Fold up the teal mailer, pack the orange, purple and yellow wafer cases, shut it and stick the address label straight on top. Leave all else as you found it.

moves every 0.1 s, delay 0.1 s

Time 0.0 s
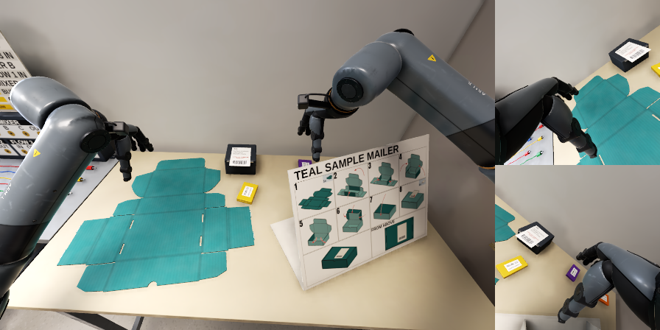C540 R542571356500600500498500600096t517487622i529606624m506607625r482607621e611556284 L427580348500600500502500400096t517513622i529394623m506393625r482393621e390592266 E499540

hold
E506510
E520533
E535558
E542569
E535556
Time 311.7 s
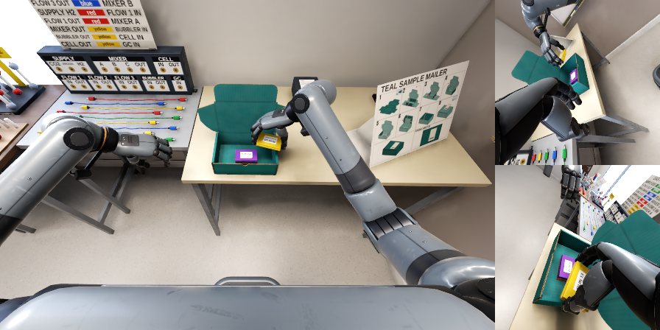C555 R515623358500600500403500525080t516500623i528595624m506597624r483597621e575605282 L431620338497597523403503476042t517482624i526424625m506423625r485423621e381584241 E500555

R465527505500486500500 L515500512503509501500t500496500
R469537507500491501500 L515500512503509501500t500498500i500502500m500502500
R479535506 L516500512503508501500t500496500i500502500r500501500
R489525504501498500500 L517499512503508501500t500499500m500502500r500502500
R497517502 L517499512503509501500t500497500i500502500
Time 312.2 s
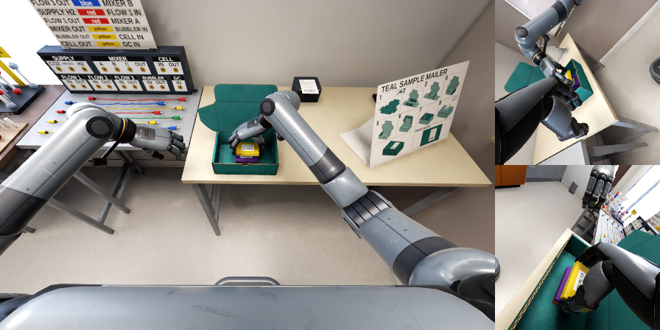C555 R500637361500600499400500507080t516500623i528595624m506597624r483597621e567603286 L439620344499596528401502490037t517479624i526426625m506426625r485425621e383586250 E500555

R500512501 L515499511503508501500t500501500i500501500
R501507500 L509500506502505501500
Li500499500
R500500499 L500500500500500500500
hold
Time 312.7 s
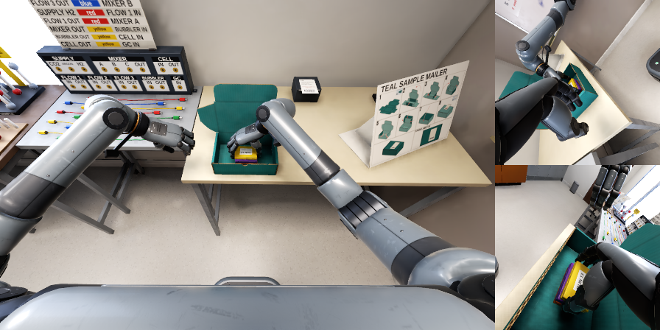C555 R499643362500600500400500506080t516500623i528595624m506597624r483597621e566603286 L444620349500595531400500501035t517479623i526428625m506427625r485427621e385587257 E500555

L500500500
hold
R500501500
hold
hold
hold
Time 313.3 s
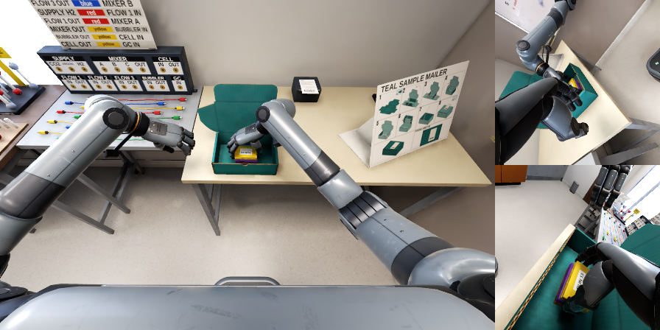C555 R499643362500600500400500506080t516500623i528595624m506597624r483597621e566604286 L444620349500595531400500501036t517479623i526427625m506427625r485427621e385587257 E500555

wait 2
R500500500t501510501i500494501m500498500r500498500
Rt500499500i500499500m500499500r500499500
Ri500501500m500501500r500501500
Rt500499500i500502500m500502500r500502500
Rt500499500i500503500m500503500r500503500
Rt500498500i500503500m500503500r500503500
Rt500492499i501506500m500508500r499506500
Rt501493499m500506500r499506500
Rm500503500r500503500
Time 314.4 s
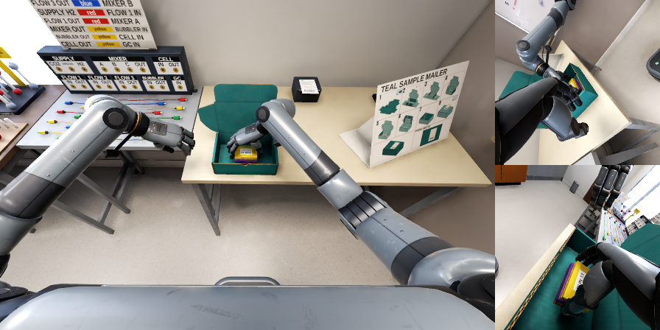C555 R499643362500600500400500506091t516494623i529601624m506602625r483601621e566603286 L444620349500595531400500501036t517479623i526427625m506427625r485427621e385587257 E500555

Rt501499500
hold
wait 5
R500491500
R501475500500501500500
R500466498500504500500t500504501r500497500
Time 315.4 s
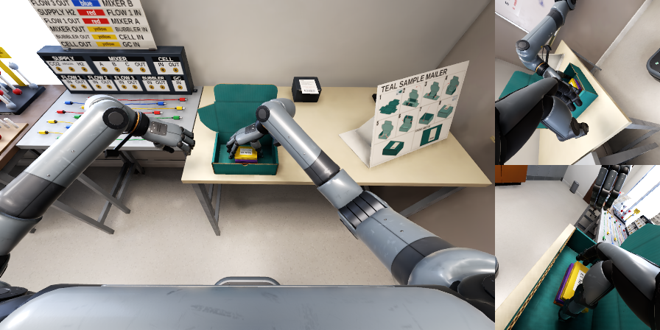C555 R499642362500600500400500506096t517489622i529604624m506605625r482604621e566603287 L444620349500595531400500501036t517479623i526427625m506427625r485427621e385587257 E500555

R500468495499509500500t500502501i500497501m500497500
R499472492499512500500t500505501i500495501m500495500r500495500
R498474491500514500500m500495500
R498476493501515501500t500506500i500496500m500495500r500495500
R499478495501516501500i500497499m500495500
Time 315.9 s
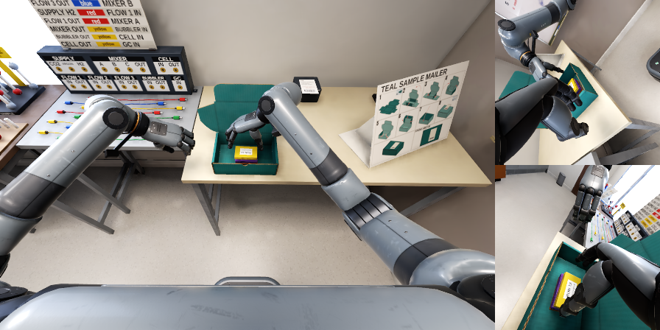C555 R499624359500600500403500526088t517495624i528599625m506600625r483599621e568605284 L444620349500595531400500501036t517479623i526427625m506427625r485427621e385587257 E500555

R500480498501517501500t500504500i500497499m500495500r500495500
R500482502502518501500i500497500m500496500
R501484504502518502500i500499500m500499500r500496500
R501484505503517502500t500506500i500497500m500499500r500497500
R502484506503518502500t500502500i500498500m500498500
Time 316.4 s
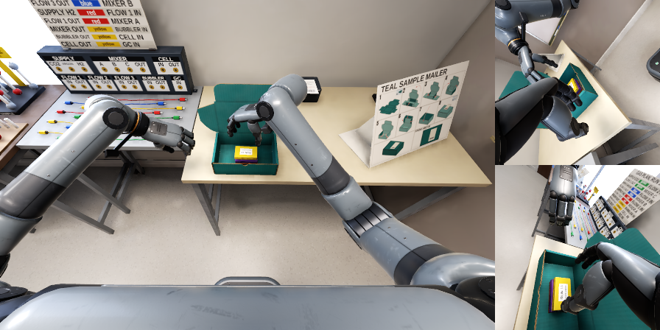C555 R499614359497600504417496556078t517500624i528594625m506594624r483593621e568607281 L444620349500595531400500501036t517479623i526427625m506427625r485427621e385587257 E500555

R502485506503518502500t500504500i500495500m500495500r500497500
R501485506504518502500t500505500i500495500m500495500r500495500
R501485506504518501500i500495500m500495500
R501484506503518501500t500505500i500495500m500495500r500495500
R501484507503518502500t499500500i500499500m500499500e501495507
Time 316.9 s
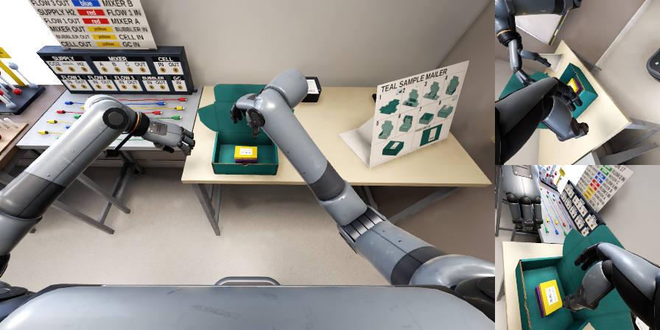C555 R500606362496599511438489578066t517506624i527588625m506589624r484587621e565608280 L444620349500595531400500501036t517479623i526427625m506427625r485427621e385587257 E500555

R501485507504518502500t500505500i500497500m500499500r500495500e502494508
R502485507504518502500t500501500m500498500r500498500
R501485506503518502500t500504500i500495500m500495500r500496500e495495507
R501485506503518502500t500504500i500495500m500495500r500497500e500490512
R501484507503518502500i500495500m500495500r500495500e497490512
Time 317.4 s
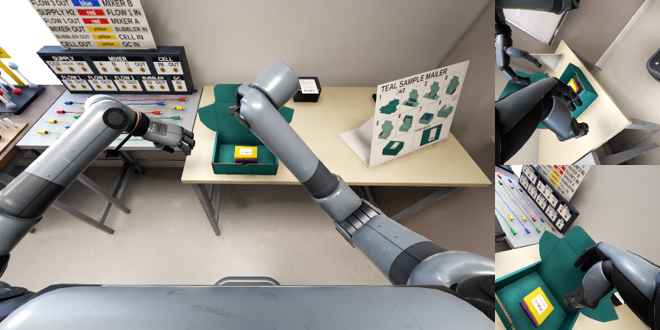C555 R500598366497598518469482593058t517510624i527583625m506585625r484582621e563606284 L444620349500595531400500501036t517479623i526427625m506427625r485427621e385587257 E500555

R502484507504517502500t500504500i500495500m500495500e493491512
R501481508505515501500t500504500i500495500m500495500r500495500e494489513
R501478511507512501500t500504500i500495500m500495500r500496500e495488513
R500474514509507501500t500504500i500495500m500495500r500495500
R500473515510503500500t500504500i500495500m500495500r500495500
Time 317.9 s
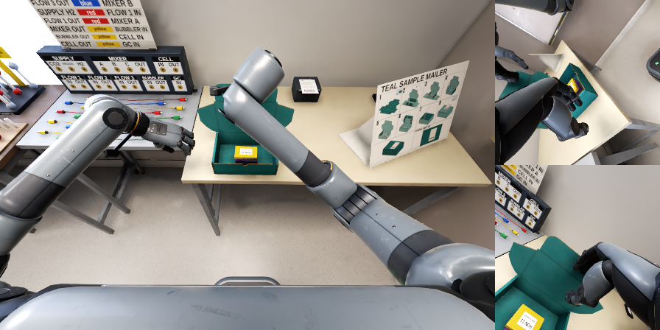C555 R501588371500596527498473596044t517516624i526575625m506577625r485575621e561600291 L444620349500595531400500501036t517479623i526427625m506427625r485427621e385587257 E500555

R500478513508501500500t500504500m500496500
Rt500504500m500497500
R501498501i500498500m500499500
Rt500508498i500495499m500497499
Rt500501500i500501500m500499500
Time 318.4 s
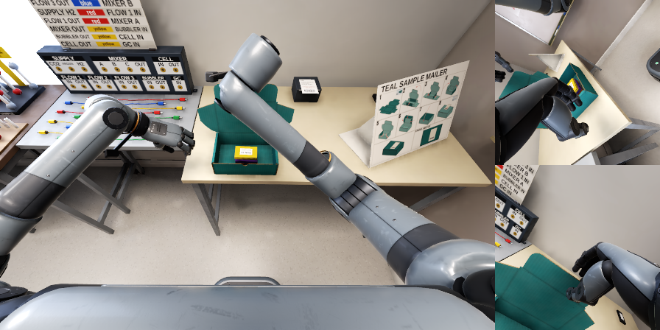C555 R501579376500593537501463593033t517521624i526570625m506571625r485571621e560597294 L444620349500595531400500501036t517479623i526427625m506427625r485427621e385587257 E500555

R500500504t499500500i500499500r500499500 L510502501501500500500t500498500i500501500m500501500r500501500
R499501511501500500500t500503500i500498500m500499500 L527506502502500500500t500494499i500503499m500502499
R499502515t499500500i500501500m500500501r500498500 L540509503503500500500t500498500i500501500m500501500r500502500
R501504514t501508498i500497499m500497499r500498500 L544510504504500500500t500494499i500504500m500502500
R501505509t500500501i500499500m500498500r500498500 L539513506504500500500t500501500i500499500m500499500r500502500
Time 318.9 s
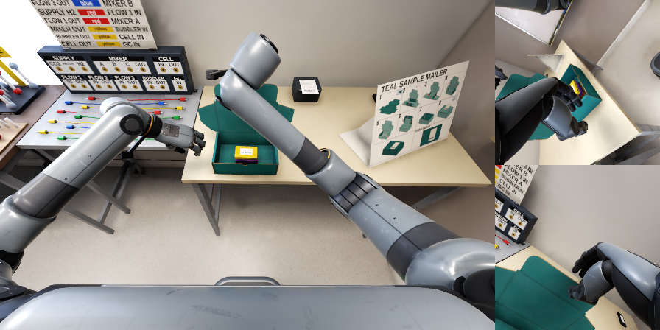C555 R501580381501593537501463593027t517526623i525568624m506569625r485569621e560595295 L457623350500594534400500501031t517476623i526429624m506429624r485428621e390591262 E500555

R500506504t500505499i500497499m500498499r500498500 L531518508t500494499i500503499m500502499
R499507501t501512497i499493499m500496499r500497500 L520523512502500499500t500501501i500501500m500502500
R499508501t500501501i500498501m500497501 L509526514t500496500i500503500m500502500r500502500
R500509501t500504499i500499500m500499500r500497500 L503526513t501488497i499507499m500504499r500504500
R500509501t499494502i500502501m500500501 L501523510t500499500i500502500m500503500
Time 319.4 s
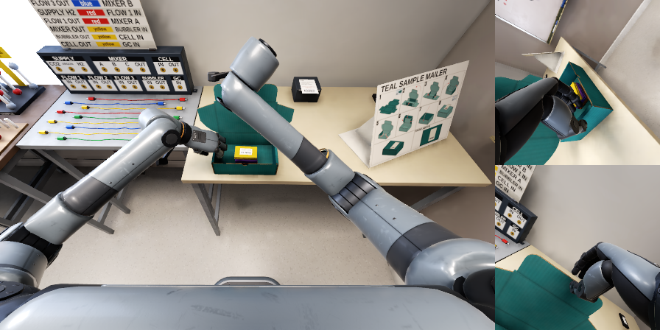C555 R501583383500593538501462593014t517533622i525563624m506565624r486565621e560597294 L468635356500593537400500500024t517472623i525432624m506431624r485431621e398597267 E500555

R500508500t500499500i500499500m500499500r500497500 L500518506t500500501i500502501m500504501r500504500
R500507500t501508498i500494499m500496499 L500513503i500501501m500503501r500503500
R501506500t500500501i500499500m500498500 L500509500t500498500i500501500m500501500
Rt500503500i500498500m500499500r500499500 Lt501487496i499507498m500504498
Rt501512496i499493498m500496499 Lt500498500i500502500m500501500
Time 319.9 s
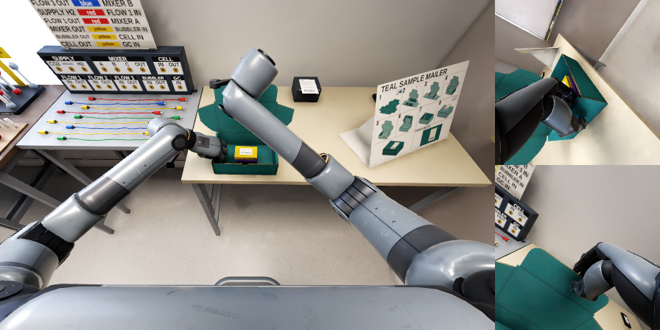C555 R501587384501593538501462593010t517535623i525561624m506562624r486562621e561598293 L469643359501593537400500501016t517468623i525436624m506435624r486436621e400599267 E500555

Rt503522491i499487495m500492497 Lt500494498i500504499m500503499
Rt502519492i499489496r500495500 L500500500t501488496i499508498m500504499r500505500
Rt503523488i499485493m500493497 Lt503475489i499515494m500508497
Lt504474488i499516494m500508497
Ri499484493m500493497r500495498 Lt504474487i499517493m500509497r500505498
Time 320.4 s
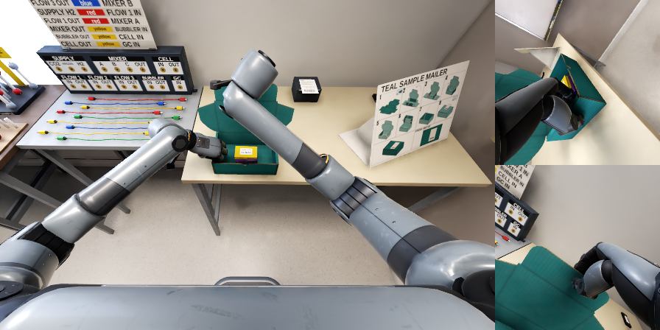C555 R501588383501593537501463593000t517543620i524557623m506558623r486559621e561598293 L469643359501593537400500501004t517460621i525440623m506439623r486439621e400599267 E500555

Rt504522489i499483493r500494498
Rt504523489m500492497 Li499518493m500509497
Lr500504499
hold
R500500499502500500500
R500502495508500500500
